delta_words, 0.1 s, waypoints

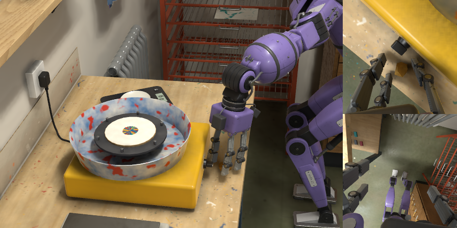R 66 747 2072, 0 100 0, 18 0 98, 128. L 110 971 1269, -16 97 -15, -69 0 73, 54. Camera 1888, -2 54 84, 100 3 0

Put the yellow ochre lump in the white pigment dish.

R right 0 L down 4 near 1 cw 1
